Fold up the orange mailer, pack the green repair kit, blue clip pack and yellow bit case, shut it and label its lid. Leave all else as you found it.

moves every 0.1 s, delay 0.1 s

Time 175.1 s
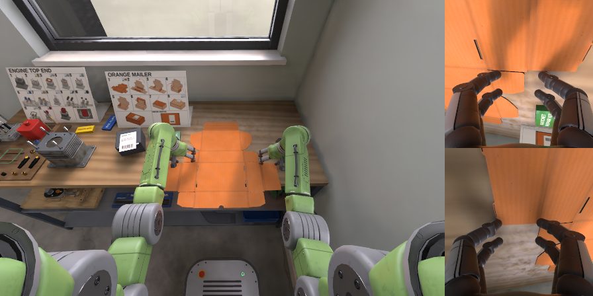C552 R558674367486596525401487495058t519464647i518538647m482538647r482462647e556624276 L454673370513596526401513502061t519540646i518462646m482462646r482537646e451612277 E500552

Rt499496500 Lt500501501
Rt499496500 Lt500501501
L500503499
Rt500496501 Lt500501501
hold
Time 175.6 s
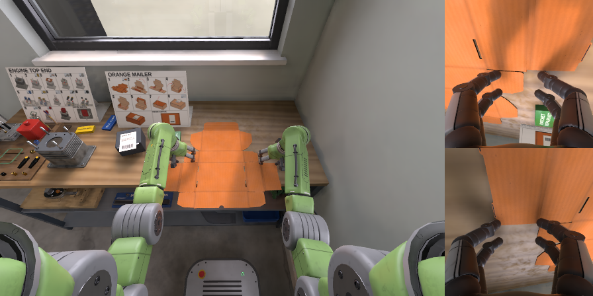C552 R558674367486596525401487495059t518462647i518538647m482538647r482462647e556624276 L454673370513596526401513502060t519538647i518462646m482462646r482537646e451612277 E500552

hold
R502488502500500500500t500504500i500495500m500495500r500505500 L498488502500500500500t499507500i500495500m500495500r500506500
R504478505499502502500t500510500i500489500m500489500r500511500 L500479502501499500500t499514500i500489500m500489500r500511500
R503481510494510512500t500512500i500488500m500488500r500512500 L516481490507493503500t500514500i500486500m500486500r500514500
R501490512488518523500t500512500i500488500m500488500r500512500 L534492473511488506500t500508500e514516453
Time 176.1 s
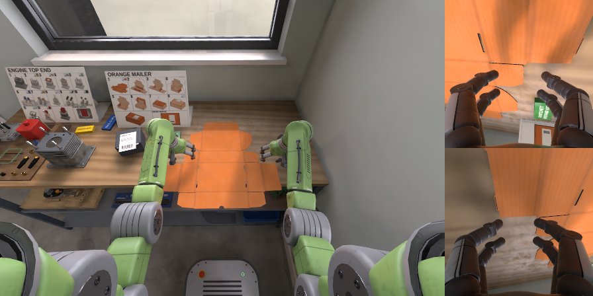C553 R559668369481596523402480502043t518470647i518529647m482529647r482471647e558620279 L456668368510595530401511498082t518551647i518453647m482453647r482547647e453611272 E500552

R501493513486523528500t500513500i500488500m500488500r500512500 L544495465514485507500r500506500e514520446
R501494512486524529500t500507500i500495500m500495500r500505500 L547496465515484507500
R500496512486524529500t500510496i500485495m500485495r500515495 L546496466515484508500
R498498512485524529500t500503500i500498500m500498500r500502500 L545498467515485508500
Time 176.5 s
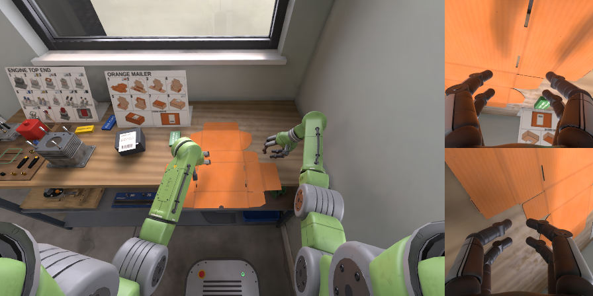C553 R558665375453587515421451536022t518481647i518520647m482520647r482480647e564612290 L472665357493588547402503479090t518553647i518448647m482448647r482553647e456617256 E500552

R497498512485524529500t500505499i500494499m500494499r500506499 L545498467515485507500
R497498510487522527500t500515494i500480491m500480491r500520491 L544499467515485506500
R498499505492515517500t500501500i500499500m500499500r500501500 L537503472513487506500
Rt500508497i500488495m500488495r500512495e503505501 L528509478510490505500e512514505
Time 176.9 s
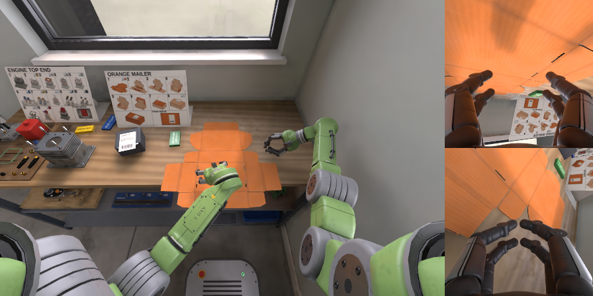C553 R556664379427566518461438568000t518493643i518506642m482506642r482494642e573607297 L491664343472574561409499458090t518553647i518447647m482447647r482553647e457619247 E500552

R499499499t500493503i500509504m500509504r500492504 L516517487505495502500
R498499499i500508504 L505521495502498499500
L498516498501500495500
Rt500497501 L497506498502502490500
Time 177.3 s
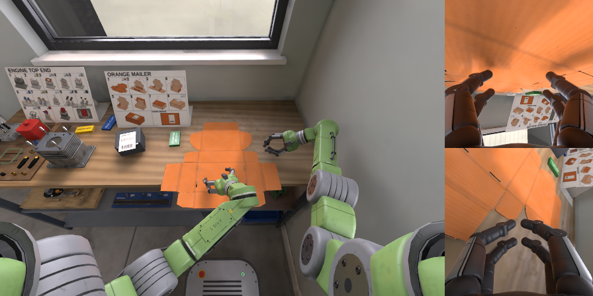C553 R556664380426565519464438570010t518487646i518513646m482513646r482488646e573608297 L496671340465569563412500452090t518553647i518447647m482447647r482553647e461623248 E500552

Rm500501501 L496501496502503486500
R497501499501499501500 L495503496501504485500t501499500
R486509503502494507500 L496503497501506486500
R474516507502490513500 L497503498501506488500t502499500
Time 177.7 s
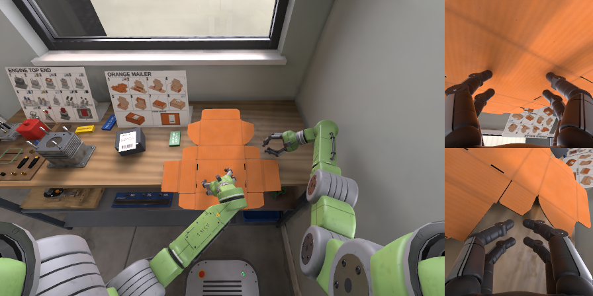C553 R555665380425563519464437568013t518485646i518514647m482515647r482486646e574608298 L496672339481573566412518456090t517554647i518447646m482447647r482553647e454624243 E500552

R467514507502490512500 L498502499501504492500
R464509506502491508500
R462504503501491503500 L499502500
R461500501501492500500 Lt501498500i500499500
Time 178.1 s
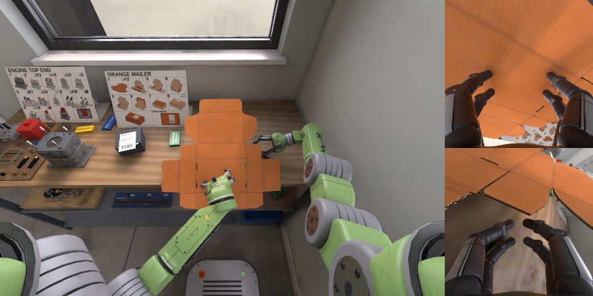C553 R540670382414550507464430562013t518485646i518514647m482515647r482486646e574605310 L495672338491573567412525460091t518554647i518448646m482447647r482553647e450624238 E500552

R460500501500493500500
R463500501500493500500 L500502500500500500500t501497500
R477499501 L501502501500497504500
L502502501500495509500
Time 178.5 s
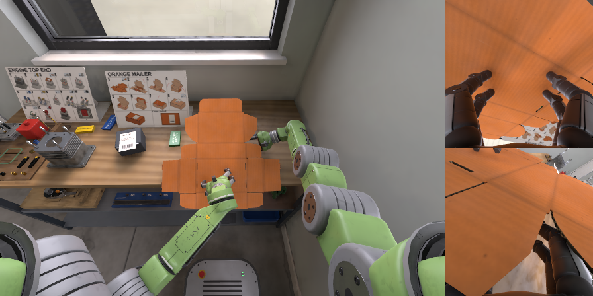C553 R525670382414550498458430557013t518485646i518514647m482515647r482486646e567602316 L496672339490573567412524460090t519553646i518447646m482447647r482553647e451624239 E500552

L502503502499494513500
Ri500501500 L502504503498495515500t500501500i500499501
L501506503498496515500t499501500i500498502
R500499500502498500500e500503498 L500508504497497515500
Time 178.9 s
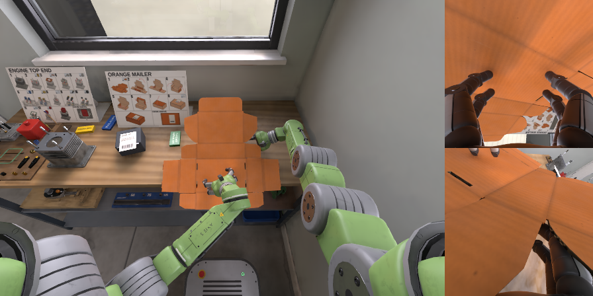C552 R524670383414550498458430557013t518485646i518515647m482515647r482486646e565603317 L497670340474570566412510454087t519552646i518449645m482447647r482553647e456624245 E500552

R498496496511490500500e498510492 L498510504496498513500t499501500i500496503
R497492490522481500500 L496512503496498511500t500501500i500495503
R495487486531473502500 Li500493503
R494487483535470503500 L495512502
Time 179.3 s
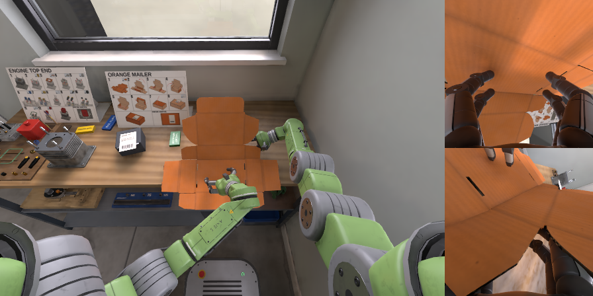C552 R523668379414550492450419531014t518485646i518515647m482515647r482486646e564606314 L498670340466568564412499453086t518553646i518451646m482447647r482553647e461623249 E500552

R495490480525478503500 Li500492502
R497496476511490501500 Li500492501
R499501475503497501500i500502500 Li500492501
R500504475
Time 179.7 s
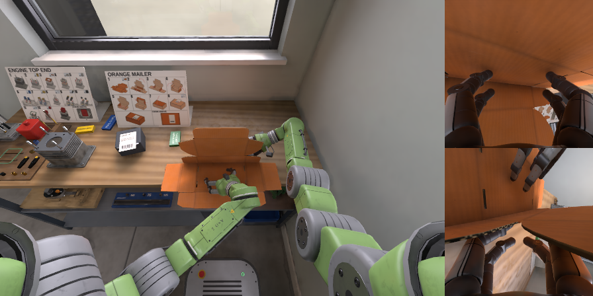C553 R522664370415551486449414492015t517484647i518514646m482515647r482486646e563614306 L497671340464569563412498453090t519553646i518447648m482447647r482553647e462623249 E500552

R500506480 Li500494500
R499507486t502501500
R499506493 Li500495499
Rt502498501i500499500
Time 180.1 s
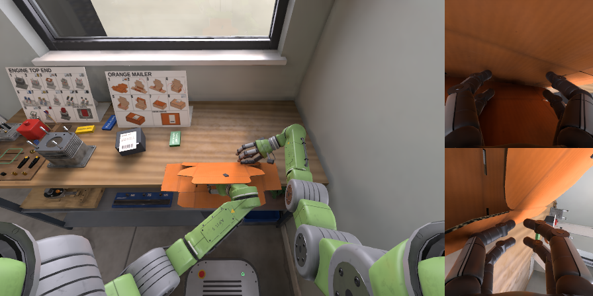C552 R523666364415551486450414491011t518488645i518516646m482515647r482486646e562620298 L497671340464568564412497452091t519553646i518446648m482447647r482553647e462624250 E500552

Rt502496502 Li500495499
R499503497499500500500t502495502
Rt502494502
Rt502493502 Li500496500
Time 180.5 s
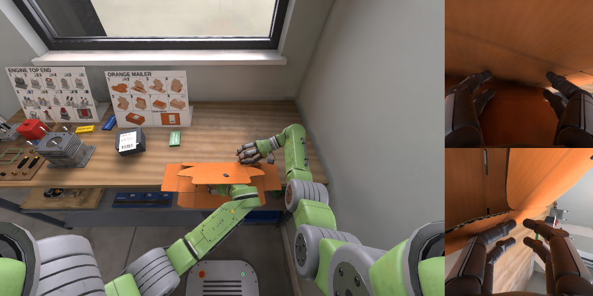C553 R523666363415551485450414490010t518489645i518515646m482515647r482486646e562620298 L497671340464568563412497452091t519553646i518446647m482447647r482553647e462623249 E500552

hold
Rt502492503
hold
Rt502491503 Lm500499500
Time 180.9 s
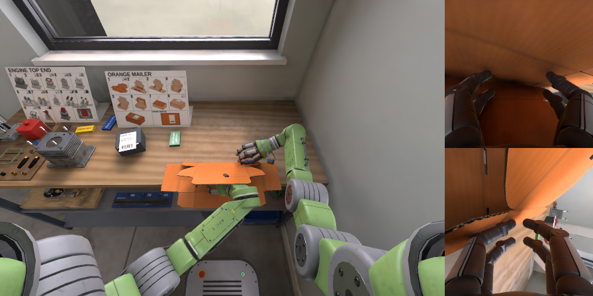C553 R523665364415551485450414490011t518488646i518515646m482515647r482486646e562620298 L497671340463568563412497452091t519553646i518446647m482447647r482553647e462624250 E500552

Li500497500
R500504498t502491503
R500500504t501490503
R500497512
R500496521t500491502 Li500498500
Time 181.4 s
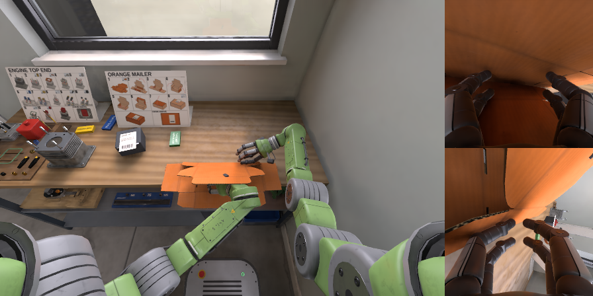C553 R523665364415551485450414490013t519486647i518515646m482515647r482486646e562619299 L497671340463568564412497452091t519553646i518446646m482447647r482553647e462624250 E500552

R500497526498502500500
R501501525491508498500t500498500
R502505522484515497500t500501500
R502508517480519497500t499503499i500499500m500498499r500501500 Li500498501
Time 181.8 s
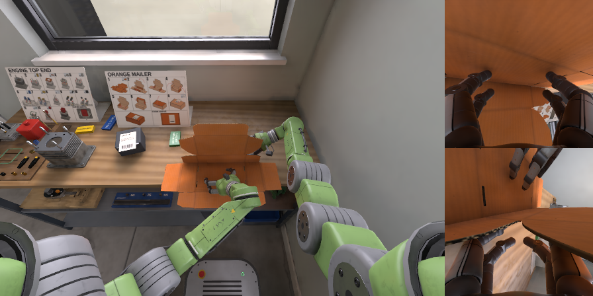C553 R523665375415550486449414502021t519478648i518515646m482515647r482486646e564608312 L497671340463568563412497452091t519553646i518446646m482447647r482553647e462624250 E500552

R503509513479520497500t499509497i500494498m500493497r500506498
R503510510481517497500t499506499i500501501m500501500r500499501
R502509507485514498500i500502501m500502501r500498501
R501505504491508499500i500503501 Li500499501
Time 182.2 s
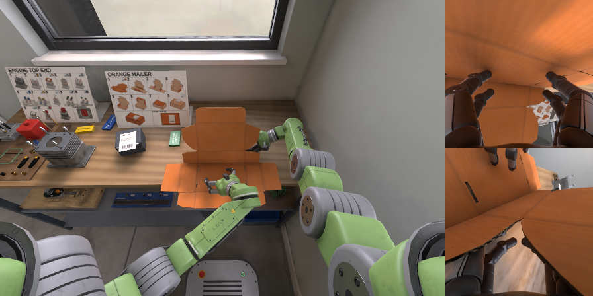C553 R523668380414550493451421536011t518485646i518512646m482511645r482488646e565604316 L497671340463568563412497452091t519553646i518446646m482447647r482553647e462624250 E500552

hold
hold
hold
Rt500500499
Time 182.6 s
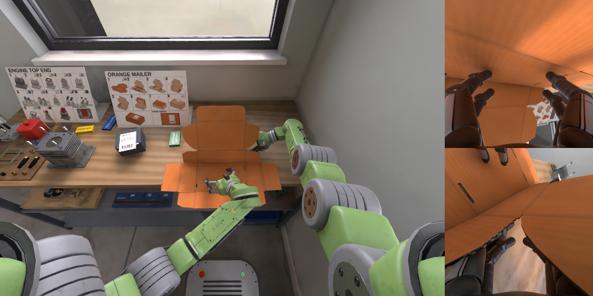C553 R524670381414550495453424545013t518485647i518515647m482514647r482486647e565602317 L497671340463568563412497452090t519553646i518447647m482447647r482553647e462624250 E500552

hold
R506498501502500498500e501507496 Li500499500
R518495503506500495500
R527492503508499492500e506515484
R531491502509499491500
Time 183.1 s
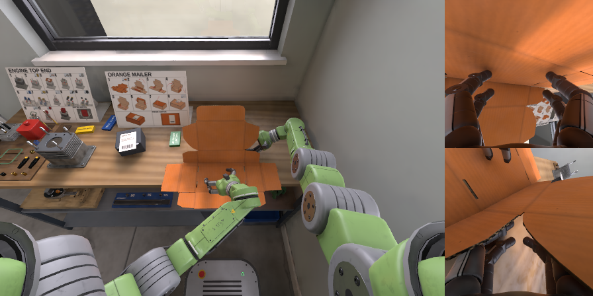C553 R528669382416554497450424542013t518485646i518515647m482515647r482486647e566606314 L497672340463568563412497452091t519553646i518446646m482447647r482553647e462624250 E500552

R538487505512499489500
R546487505514499486500
R549485505515498484500 Li500500501
R545487500513497484500t500502501i500497500m500497500r500503500 L497503498t500497500i500503501m500503500r500497500
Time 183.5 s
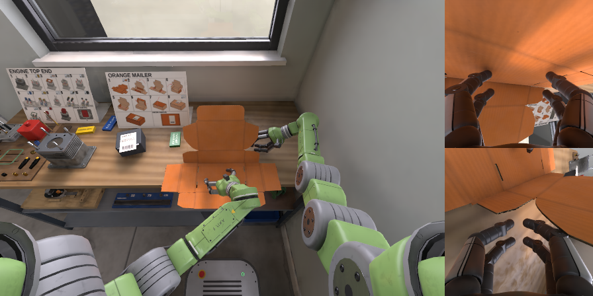C553 R544666385426567506437427528014t518485646i518515647m482515647r482486647e570612307 L497673340463568563412497452090t519553646i518447646m482447647r482553647e462624250 E500552

R527490481507496482500t500504501i500495500m500495500r500505500 L497493495t500492500i500509500m500509500r500492500
R508493461500494479500t500505500i500495500m500495500r500506500 L496482490498503504500t500488500i500512500m500512500r500488500
R496494449497493477500t500506500i500495500m500495500r500506500 L489479484494517511500i500512500m500512500r500488500
R489494448496493477500t500506500i500495500m500495500r500506500 L480485478489533519500t500494500i500505500m500505500r500495500
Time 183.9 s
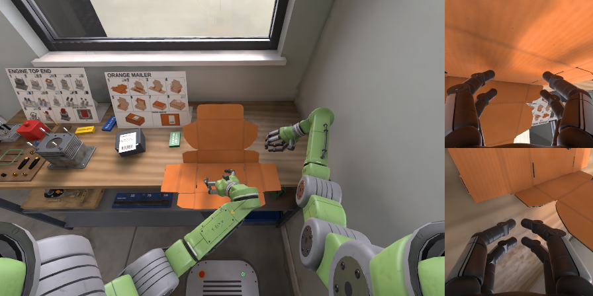C553 R558662374449585510416448515005t518489647i518510647m482510647r482490647e565621292 L496668337464568563410492457072t518543647i518455646m482456647r482544647e457622245 E500552

R476496458498494480500t500505500i500495500m500495500 L477489477487541523500t500497500i500505500m500504500r500496500e461501467
R462499471501495483500t500505498i500493497m500493497r500507497e484506488 L480491478488542523500t500501500i500510499m500508499r500492499e465510469
R451502481503495484500t500516492i500477488m500477488r500524487e470503476 L484493479488542523500t500491498i500523496m500522496r500478496e471516472
R445503487505495485500t500520489i500471483m500471483r500530482e470504478 L487493480487542524500t500497500i500503500m500504500r500496500
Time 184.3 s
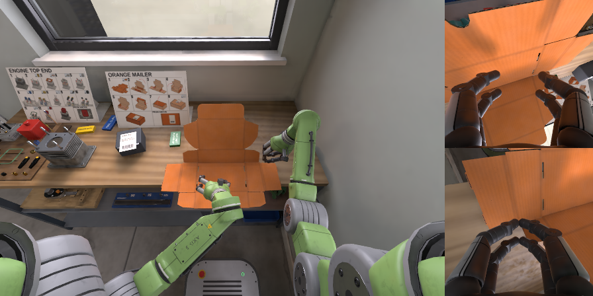C552 R551660361472596508405471510000t518494647i518507647m482507647r482494647e558625284 L489663330478571567408463509062t518540647i518462646m482462646r482538646e446622236 E500552

R444503488505495485500t500513493i500481490m500481490r500520490 L490494478487542524500t500500501i500493501m500493501r500507501
R444503488505495486500t500505497i500493496m500492496r500508496 L492495476487542523500t500503501
R446508492501496489500t500502498i500497498m500496498r500504498 L494497474487541523500
R450515497497497493500t500502499m500496498 L496502475488539522500
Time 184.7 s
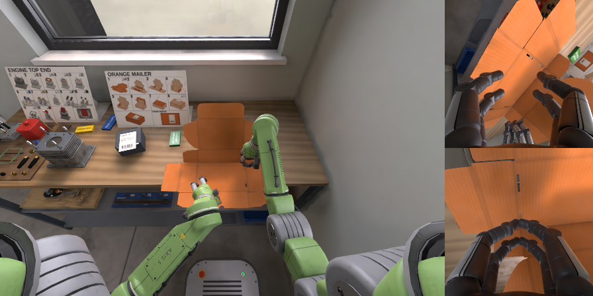C553 R528661355494599514400494501000t518495646i518506646m482506646r482495647e545627276 L485660319494579561448445566057t518538647i518464646m482464646r482536646e438621225 E500552

R462525503492499497500t500502499 L498514482491530516500
R476532506489500499500r500504498 L499526491494519510500
R489532505492500501500m500496498 L500534500497509505500
R497526502 L500534507
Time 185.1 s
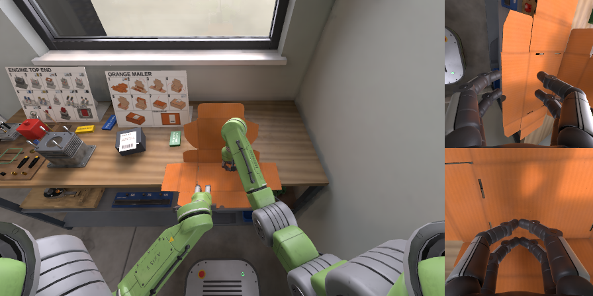C552 R511671355502600504400502499000t518494646i518507646m482507647r482494647e537625283 L484666312499586551496449586059t518538647i518462646m482462646r482538646e436621221 E500552

R501515499 L500522515
Rt500508496i500488495m500488494r500513494 L500507522
Rt500521488i500471482m500470481r500530480 L500492519
Rt500531478i500457465m500457464r500543463 L500482511
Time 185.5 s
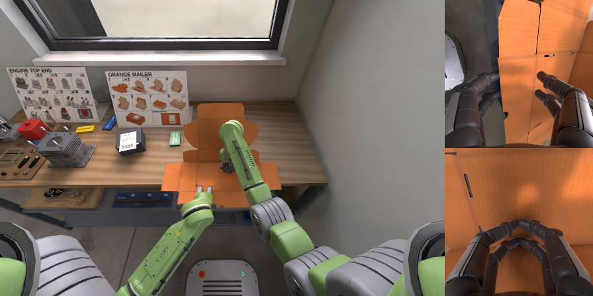C552 R510675357501600502400501499000t518494645i518506645m482507646r482495646e536625286 L484676319499586550499450586059t518538647i518462646m482462646r482538646e440625225 E500552

R501511497500500500500t500532478i500457464m500456463r500544462 L500475507m500501500
L500471508i500503500
Ri500457465 L501471514i500504500m500504500
L501473520i500505500
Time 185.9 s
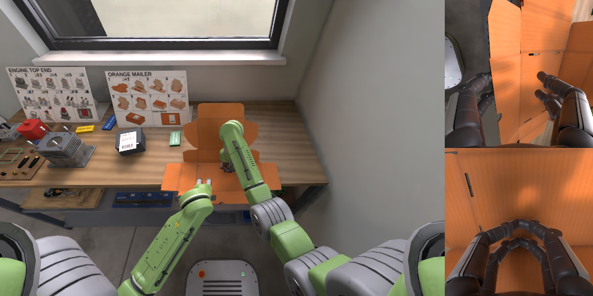C552 R510675357501600502400501499000t518496644i518505644m482505645r482496645e536625285 L484665322499586551499449586063t518538647i518459647m482459647r482538646e444623228 E500552

Rt500532478m500456464r500544463 L501477525i500506500m500505500
L501482528i500507500m500506500
L501489530m500507499
L500496530i500508499m500508499
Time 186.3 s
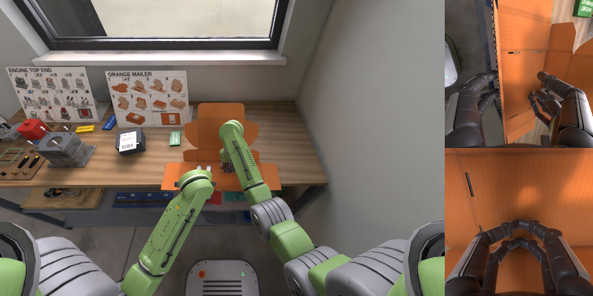C552 R510675357501600502400501499000t518496644i518505644m482505645r482496645e536625285 L484658333499586550499450586063t518538647i518458647m482458647r482538646e451623237 E500552

L500502528i500508499m500508499
L500506524i500508499m500508499
L500508518i500508499
Rm500456463 L500509513m500506500
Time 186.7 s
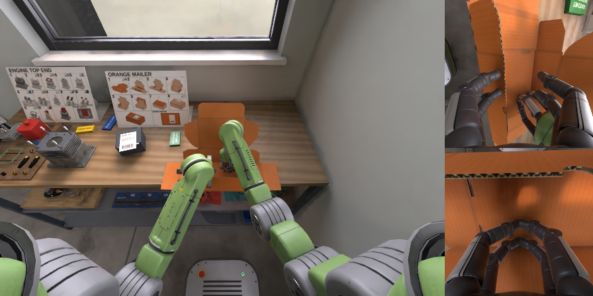C552 R510675357501600502400501499000t518496644i518505644m482505645r482496645e536625285 L483659344499587550499450587059t518538647i518462646m482462646r482538646e454624245 E500552

L500506508
Li500503500
hold
Li500502500m500503500
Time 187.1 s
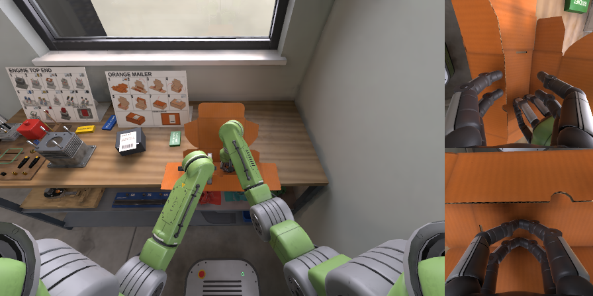C552 R510675357501600502400501499000t518496644i518505644m482505645r482496645e536625285 L484660346499587550499450587057t518538647i518464646m482463646r482538646e455624246 E500552

Lm500503501
Li500501500
Lm500502501
hold
Li500500501
hold
Li500499501m500502500
L500502499
L500497491i500498500
L500492483t500502500i500495500m500499500r500502500
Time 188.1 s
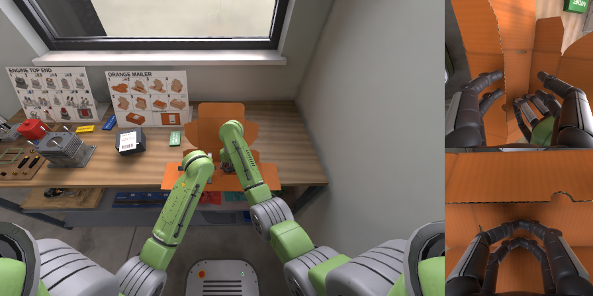C552 R510675357501600502400501499000t518496644i518505644m482505645r482496645e536625285 L484660346499587550499450587057t518538647i518465647m482463647r482538646e454624245 E500552

L500490477t500508500i500489500m500491500r500508500
L500492475t500513500i500486500m500483500r500513500
L499497477t500516500i500483500m500476499r500517500
L500501480t500517500i500483500m500473498r500518500
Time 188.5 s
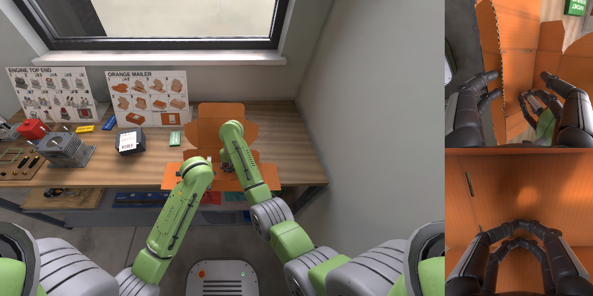C552 R510675357501600502400501499000t518496644i518505644m482505645r482496645e536625285 L484656336499586551499449586080t518548647i518452647m482452647r482547647e451623237 E500552

L500504484t500512500i500488500m500485499
L500505488m500497500
L500505492
L500504494m500503501
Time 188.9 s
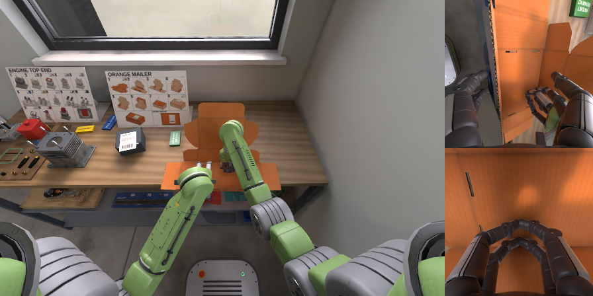C552 R510675357501600502400501499000t518496644i518505644m482505645r482496645e536625285 L484657330499586551499449586108t519562647i518438647m482434646r482562647e448623234 E500552

L500503496
Lm500501500
hold
hold
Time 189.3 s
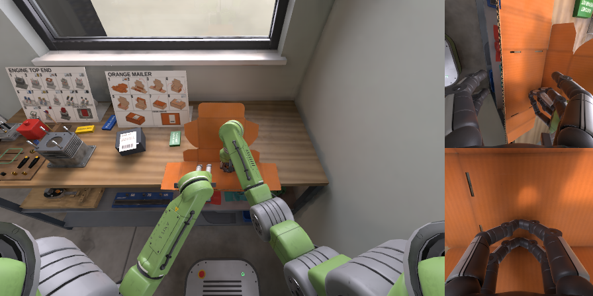C552 R510675357501600502400501499000t518496644i518505644m482505645r482496645e536625285 L484659329499586550499450586109t519563647i518438647m482437646r482562647e447623232 E500552

hold
hold
L501501502
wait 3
Re502504496 L476498496e498508487
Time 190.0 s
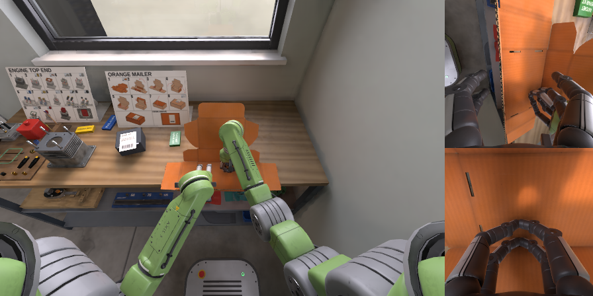C552 R510675357501600502400501499000t518496644i518505644m482505645r482496645e536625285 L484659329499586550499450586109t519563647i518438647m482437646r482562647e448623233 E500552

L451496492500501500500
L441495490
L445497495
L460507510500500501500
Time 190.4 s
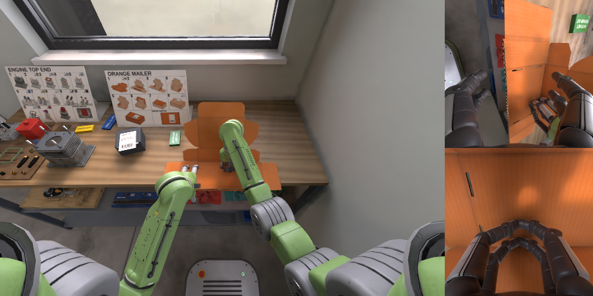C552 R510675357501600502400501499000t518496644i518505644m482505645r482496645e536624285 L468656326500586550500450586109t519563647i518438647m482437646r482562647e448623224 E500552

L478513524
L493504530
L501493530
L506492528497500500500
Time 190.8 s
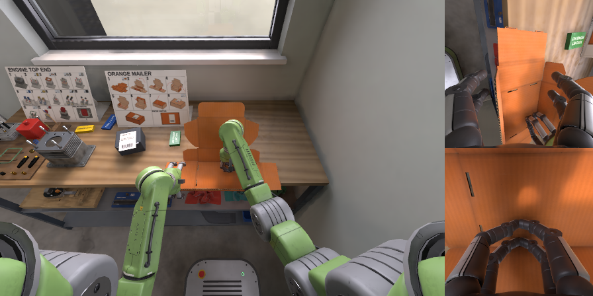C552 R510675357501600502400501499000t518496644i518505644m482505645r482496645e536624285 L456659335500587550500450587109t519563647i518438647m482437646r482562647e453625232 E500552

L508497526494500500500
L512504529492500500500
L518510531490500500500m500504501
L525514526489500500500
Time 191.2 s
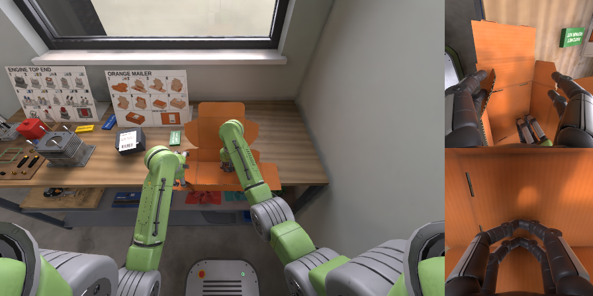C552 R510675357501600502400501499000t518496644i518505644m482505645r482496645e536624285 L459658346500590543501457590109t519563647i518438647m482434646r482563647e454624246 E500552

L530515517489500500500m500505502
L530515505491499500500
L526514495493499500500m500504501
L518510491495500500500
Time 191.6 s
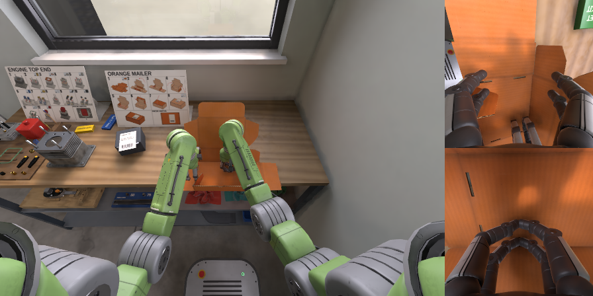C553 R510675357501600502400501499000t518496644i518505644m482505645r482496645e536624284 L471665353500596528501472596109t519563647i518438647m482438647r482563647e457621261 E500552

L509505493
L494498502501500500500m500499500
L480492511504500500500m500498500
L471489510506499500500
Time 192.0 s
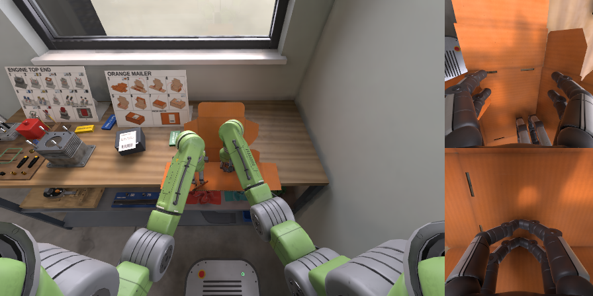C552 R510675357501600502400501499000t518496644i518505644m482505645r482496645e536624284 L474667351500597524501476597109t519563647i518438647m482440647r482563647e458621262 E500552

L466489505506499500500m500498499
L459488501501500500500m500498499
L454487501496500500500
L460490511493500500500
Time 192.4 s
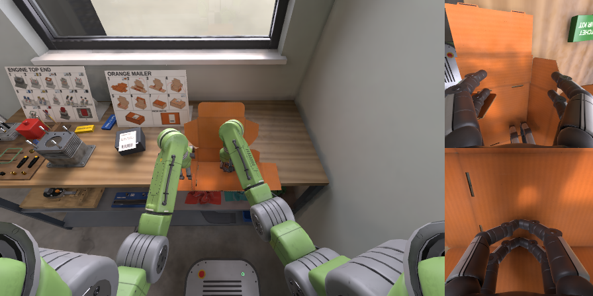C552 R510675357501600502400501499000t518496644i518505644m482505645r482496645e536624285 L460662354500596530501470596109t519563647i518438647m482438647r482563647e454621261 E500552

L471496522491500501500
L486503531489500501500
L500510533489500501500
L514519521491500501500
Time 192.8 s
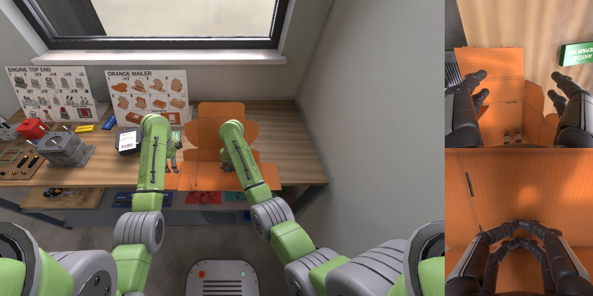C552 R510675357501600502400501499000t518496644i518505644m482505645r482496645e536624285 L447661361500599517501483599109t519563647i518438647m482437647r482563647e451615276 E500552

L523525504494500500500
L522519487499500500500
L516507476504500500500
L512500471505500500500
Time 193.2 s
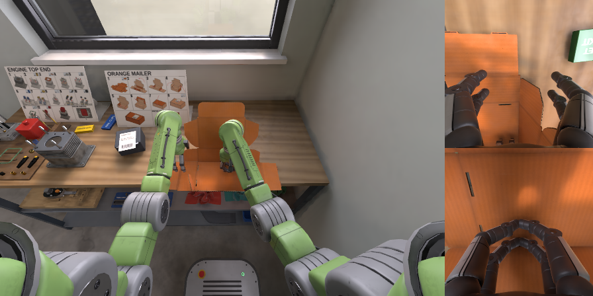C553 R510675356501600502400501499000t518496644i518505644m482505645r482496645e536624284 L454669364500600507501493600109t519563647i518438647m482437647r482563647e453614283 E500552

L510497471503500500500
L511494473
L514491475498500500500
L520489484497500499500r500497501
